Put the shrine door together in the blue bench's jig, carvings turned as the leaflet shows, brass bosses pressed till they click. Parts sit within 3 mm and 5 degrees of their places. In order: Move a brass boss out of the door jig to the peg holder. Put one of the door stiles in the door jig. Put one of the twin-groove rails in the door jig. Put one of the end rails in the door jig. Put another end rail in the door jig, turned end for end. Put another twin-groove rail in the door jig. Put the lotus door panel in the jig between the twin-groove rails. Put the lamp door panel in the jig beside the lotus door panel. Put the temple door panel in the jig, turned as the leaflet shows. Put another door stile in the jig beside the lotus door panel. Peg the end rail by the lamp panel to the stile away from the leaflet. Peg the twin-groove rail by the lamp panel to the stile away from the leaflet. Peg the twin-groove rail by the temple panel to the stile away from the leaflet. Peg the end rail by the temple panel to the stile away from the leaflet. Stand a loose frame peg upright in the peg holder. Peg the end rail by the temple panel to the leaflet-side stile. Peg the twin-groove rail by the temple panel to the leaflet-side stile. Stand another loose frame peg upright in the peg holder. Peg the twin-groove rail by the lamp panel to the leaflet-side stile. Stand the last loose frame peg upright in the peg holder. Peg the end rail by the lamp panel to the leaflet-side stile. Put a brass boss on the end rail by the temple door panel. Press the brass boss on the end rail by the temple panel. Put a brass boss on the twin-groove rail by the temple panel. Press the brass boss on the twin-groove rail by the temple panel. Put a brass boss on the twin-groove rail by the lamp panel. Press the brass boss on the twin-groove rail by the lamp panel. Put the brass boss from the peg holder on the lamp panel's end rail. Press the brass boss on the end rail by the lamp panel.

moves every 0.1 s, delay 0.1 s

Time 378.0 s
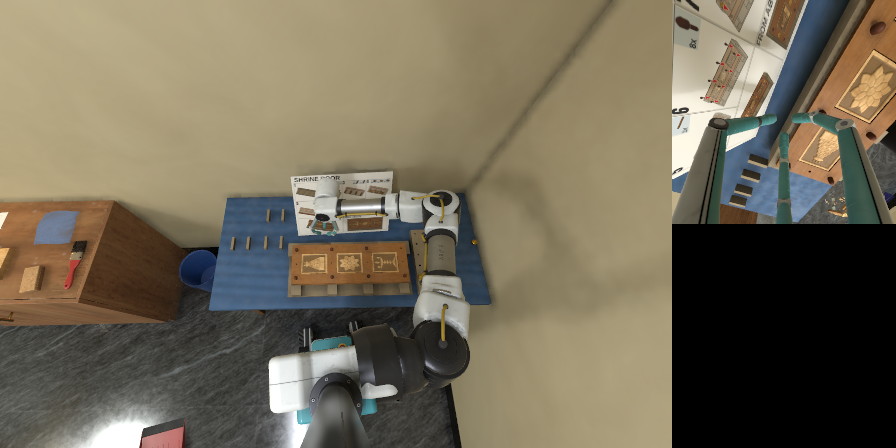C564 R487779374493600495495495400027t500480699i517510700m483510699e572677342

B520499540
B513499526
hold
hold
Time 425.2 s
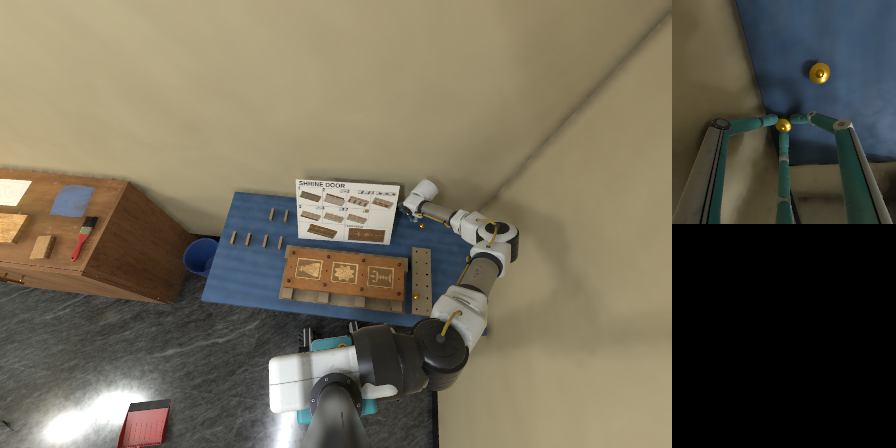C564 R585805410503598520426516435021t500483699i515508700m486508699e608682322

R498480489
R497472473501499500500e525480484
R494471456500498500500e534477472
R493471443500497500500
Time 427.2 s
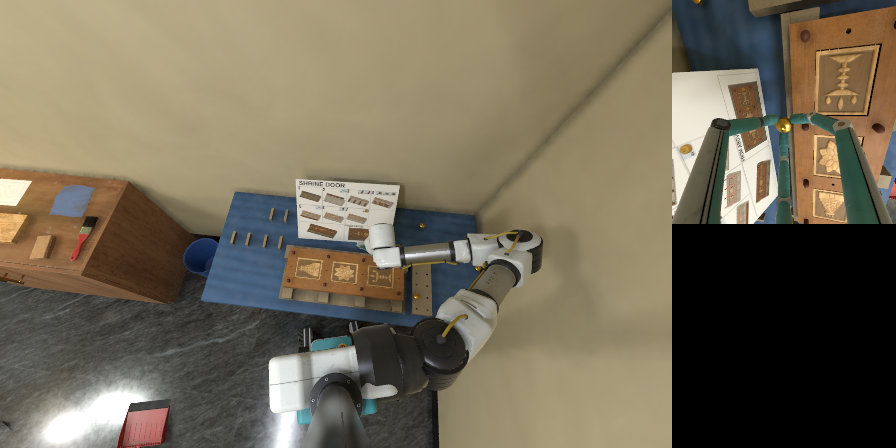C564 R530778352500598521436516424021t500483699i515508700m486508699e614679318

R432498487500497500500e451517536
R432499487500497501500t500504499i494498498m505498499e450518532
R432498487500497501500e446517530
R432499487500497501500e444516527
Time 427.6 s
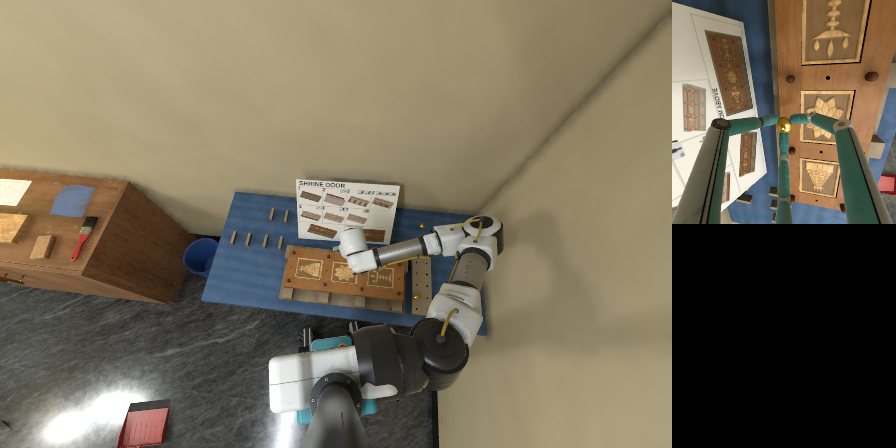C564 R510778348499598520439515423021t500483699i515509700m486508700e601684327

R432498488500497500500
R432499487500497500500
R432499487
R432499487501497500500
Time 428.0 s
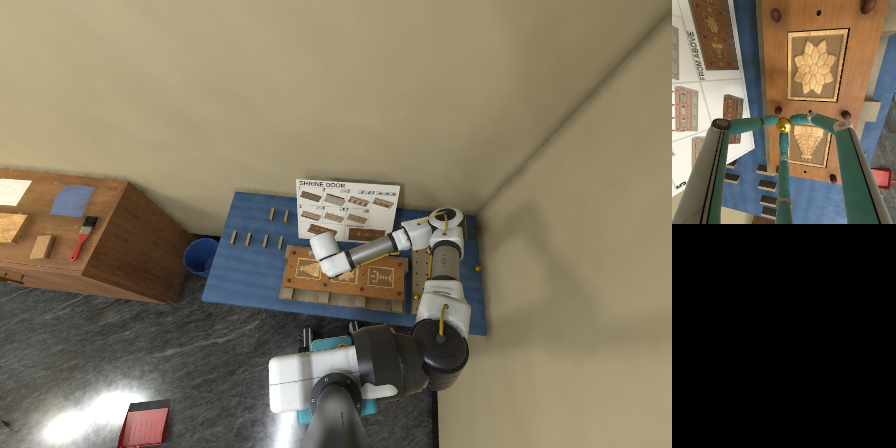C564 R484778343498598520442515420021t500484699i514509700m485508700e574691338

R432499488
R435500488500497501500
R439502489500497501500
R452505492
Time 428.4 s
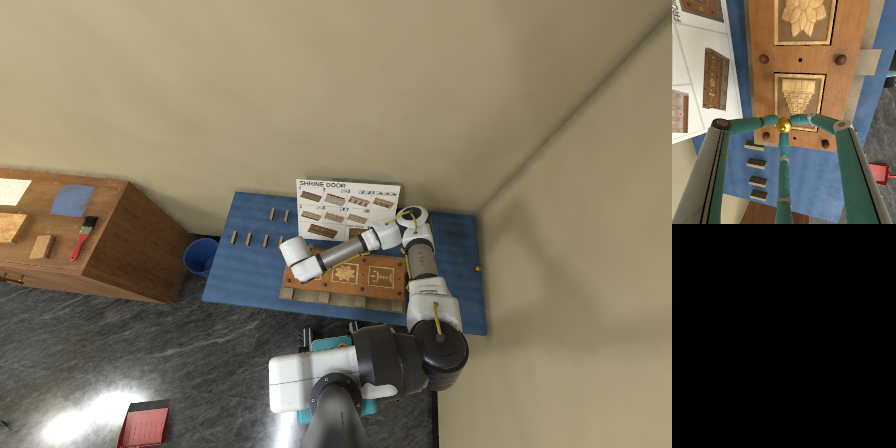C564 R463779340497598520444515418021t500484699i514509700m485508700e553694340

R465507495
R481506497
hold
hold
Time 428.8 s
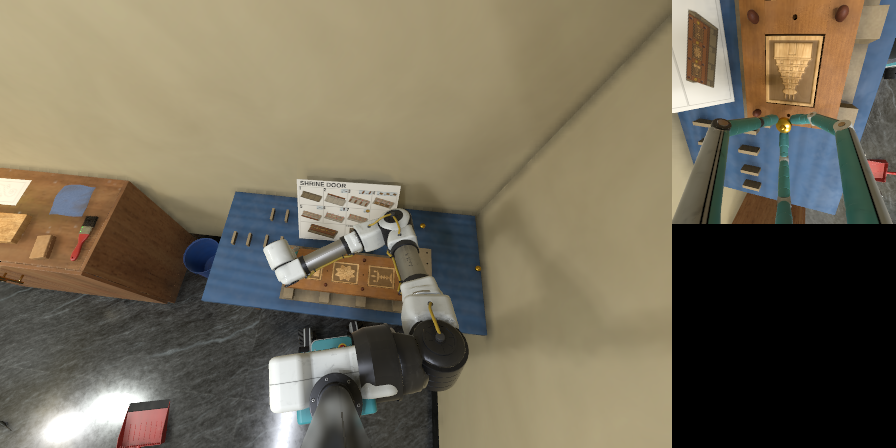C564 R454781339497598520445515418021t500484699i514509700m485508700e545696339

hold
hold
hold
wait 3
R500506499501500500500
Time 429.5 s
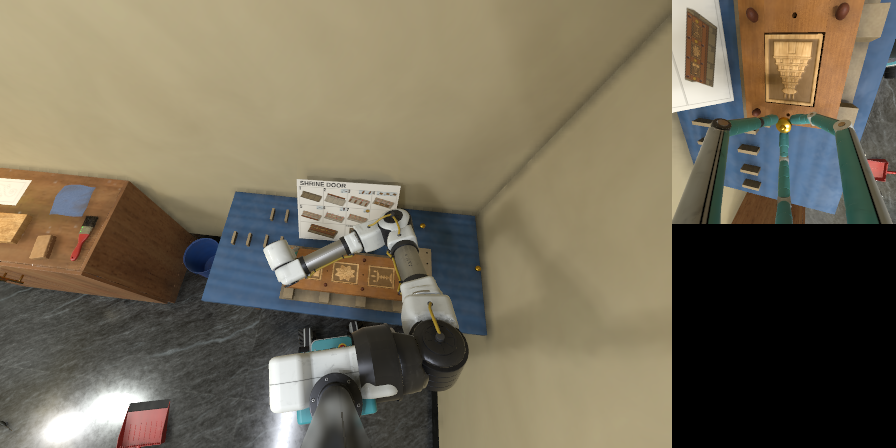C564 R454781339497598521445515418021t500484699i514509700m485508700e545697339

R500513499502500501500e501504498
R500517498503500501500
R500515498i495497498m506498498
R500511498502500501500
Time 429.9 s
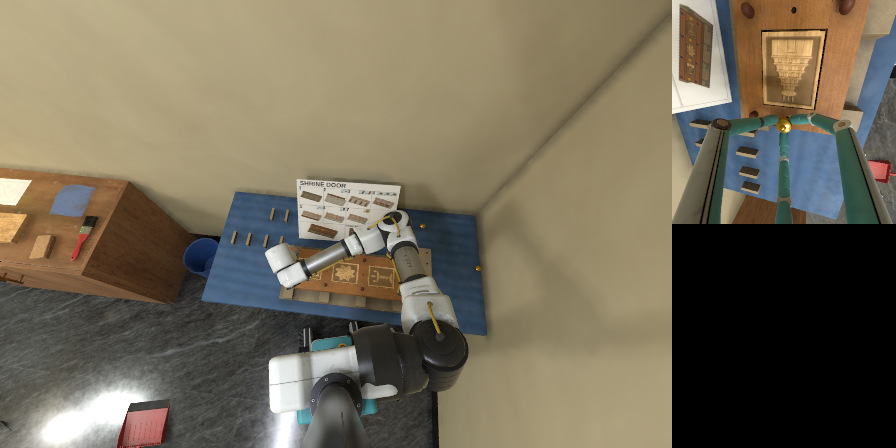C564 R454786339496597523445517418021t500484699i514509699m485509700e545698338

R500508499
hold
hold
hold
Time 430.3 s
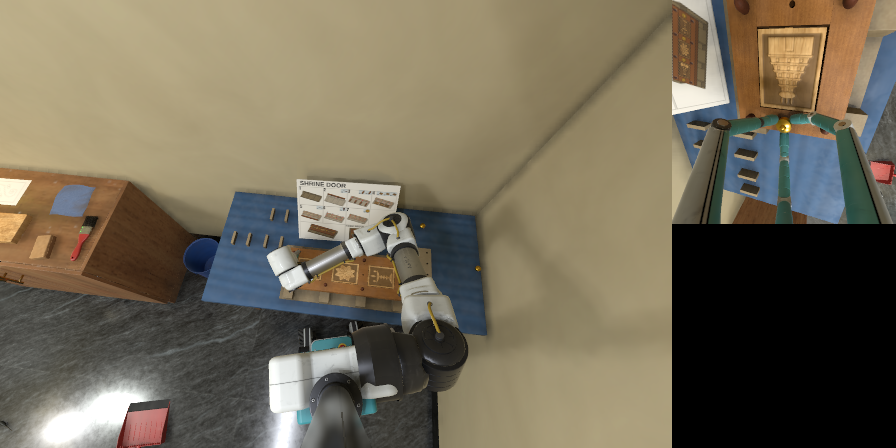C564 R454788339495597524445517418020t500484699i515509699m486509700e546700338

Rt500503499i496498499m504498499
Rt500501500i499499500m501499500
R499500499t500499500i501500500m499500500
Rt500498500i501501500m499501500
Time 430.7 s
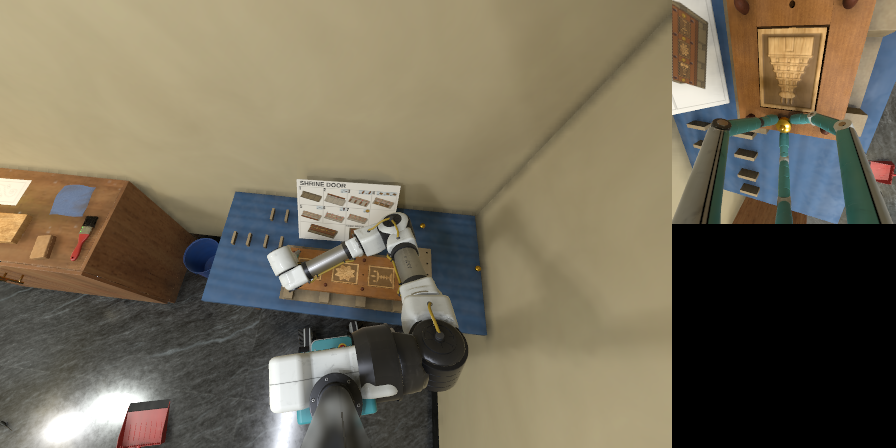C564 R454788339495597524445517418022t500483700i515509699m485509700e546700338

Rt500498500i502501500m499501500
Rt500498500i503502501m498502500
Rt500498500i504502501
Ri504502501
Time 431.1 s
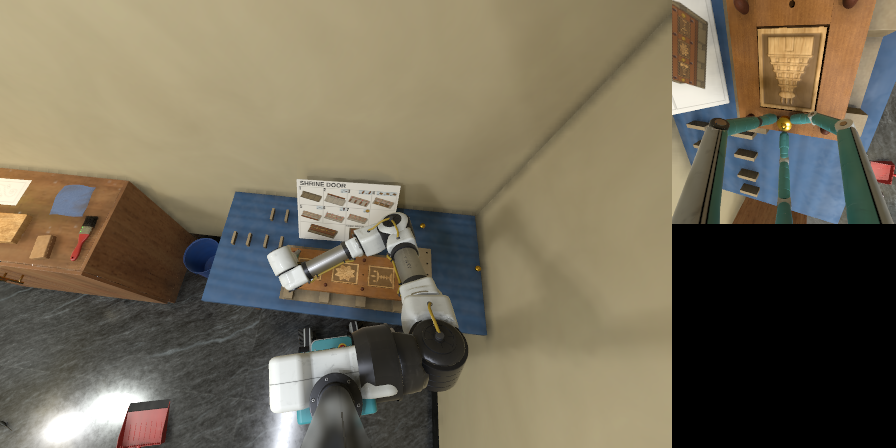C564 R454788339495597524445517418026t500480700i515509699m482511700e546700338

R499499499i505503501
R500493497
R500487496499500499500i505503501
R499483499493500498500i502501501
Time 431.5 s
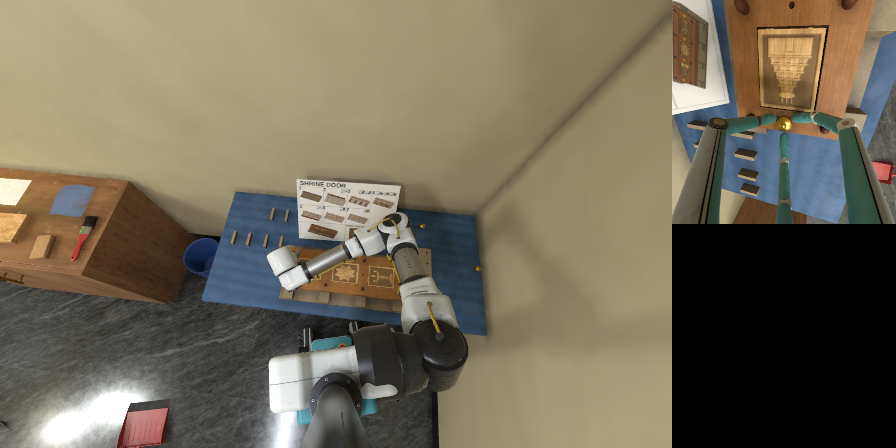C564 R454786338495597523445517418030t500479700i520512699m482511700e546699338

R498483503486500497500i498499500m500500499
R498486507482500496500
R497490507482500496500
R497494504487500498500
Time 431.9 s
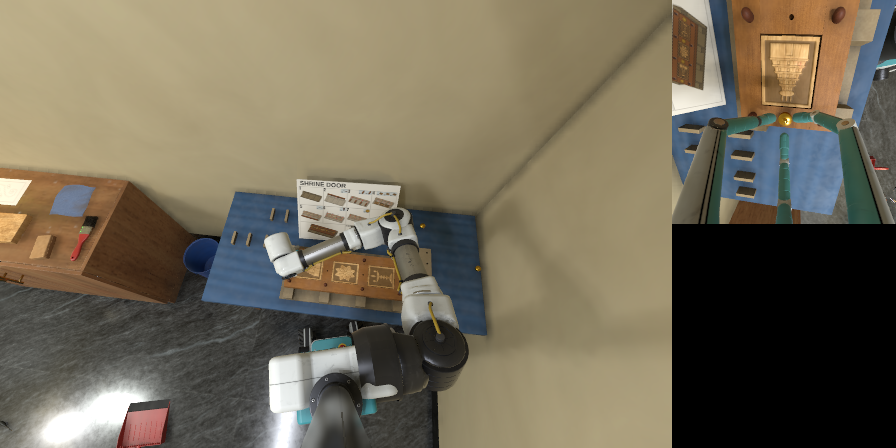C564 R454782339499600509445507417029t500479700i518511700m482511699e545696340

R498496501493500499500
R499498499
hold
hold
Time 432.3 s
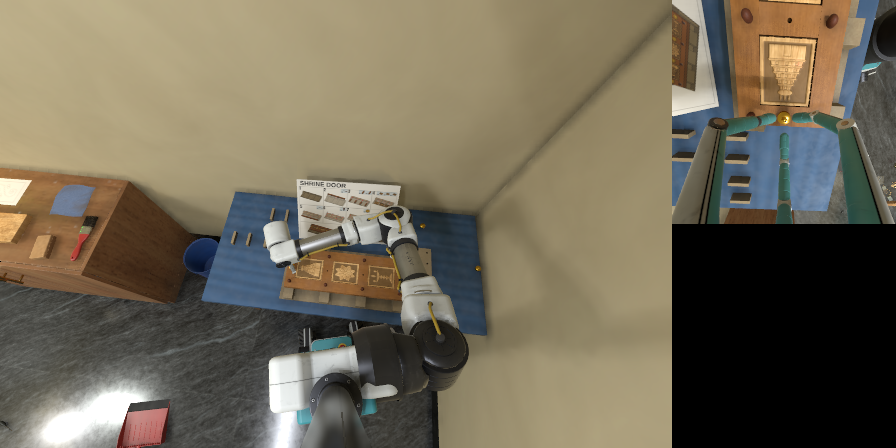C564 R454781339500600500445500416029t500479700i518511700m482511699e544694340

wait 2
R499503499
R499507499t500503500i497498500m502498500
Rt500505500i496497500m504497500
Rt500505500i496497500
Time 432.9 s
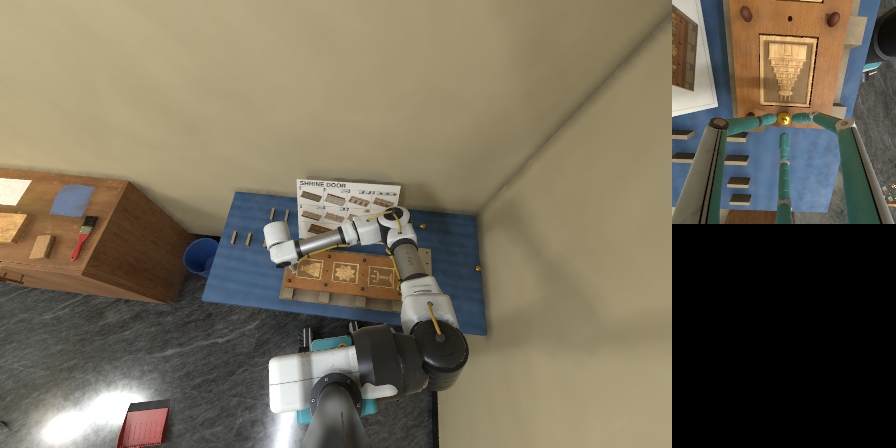C564 R454783339500600500445500416023t500482700i516509700m484509699e544695340

Rt500505500i496498500m504498500
Rt500505500i495498500m504498500
Rt500505500i495498500m504498500
Rt500505500i496497500m504498500
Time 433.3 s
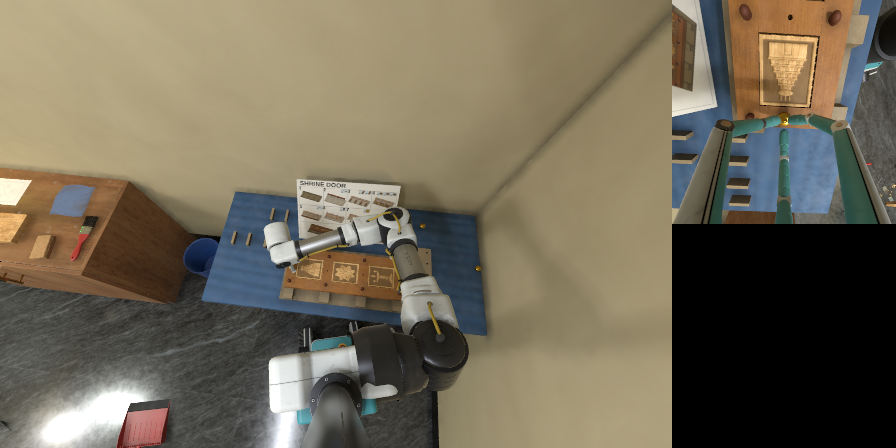C564 R454783339500600500445500416011t500489700i510506700m489507699e544695340

Rt500505500i496497500m504498500
Rt500505500i496497500m504498500
Rt500505500i495498500m504497500
R499500499i496498500m504497500
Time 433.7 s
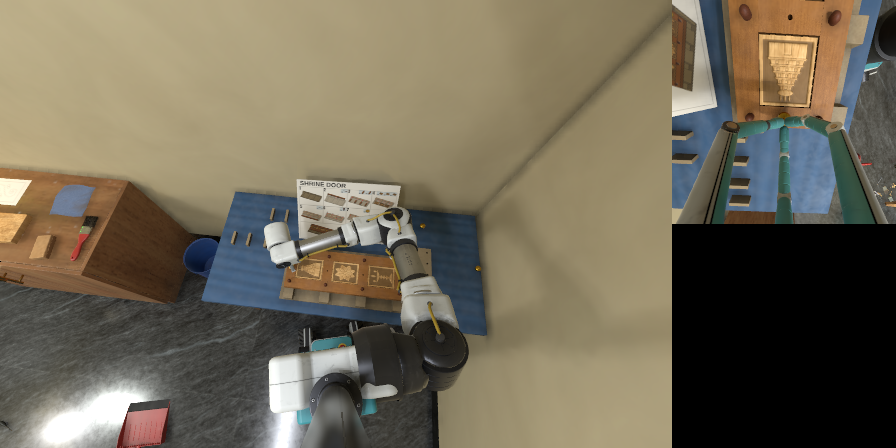C564 R454783339500600500445500416001t500495700i506504700m494504699e544695340

R499504499m504497500
R499509498t500505498i495496497m504497498
R499511498t500507497i492495496m506496497
R499511498
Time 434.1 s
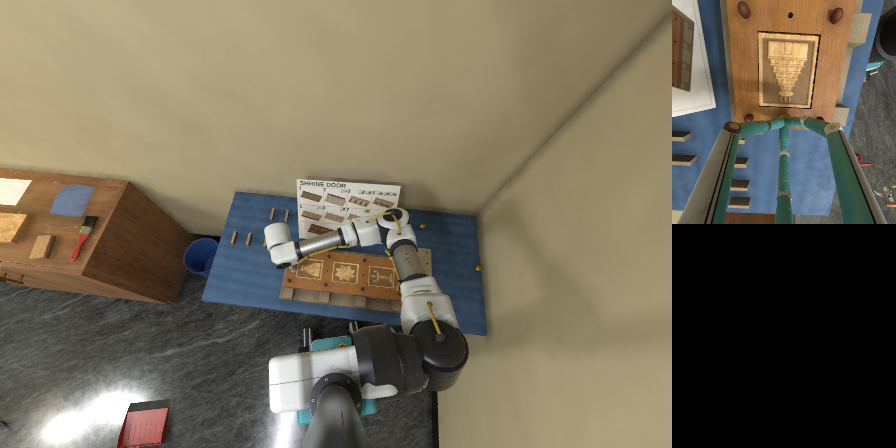C564 R454785339500600500445500416000t500495700i505503700m495503700e544696339

R500512498t500509497i489493496m509494496
R500514499
R499513499500500500500
R499513499
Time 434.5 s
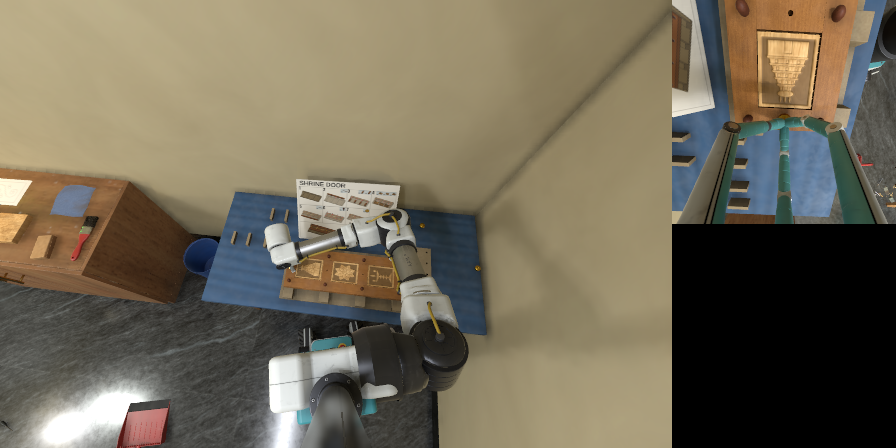C564 R453786340500600500445500416000t500496699i505503699m495503699e542696340

hold
hold
R499503499
R501493499t500507498i492495497m507496497
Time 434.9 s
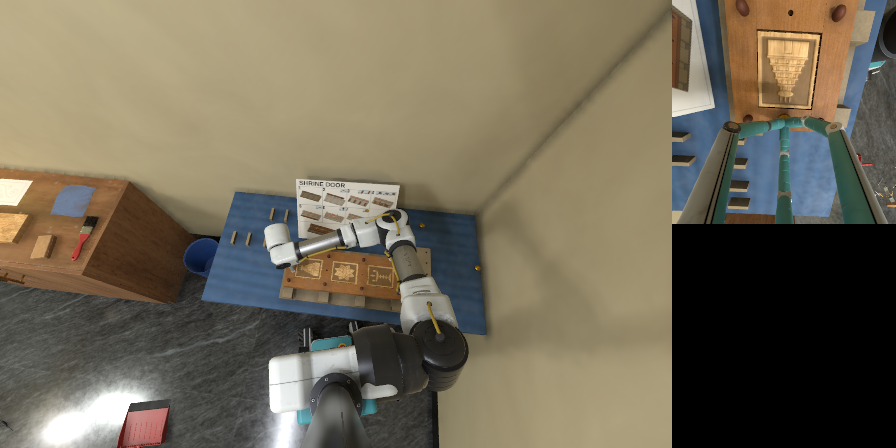C564 R453786340500600500445500416000t500496699i505503699m495503699e542696340

R511484501t500502499i497498499m502499499
R524478503t500498500i501501500m499501500
R543481506500501500500t500492500i507503500m494503500
R558488509t500487500i511506500m489505500e558486502
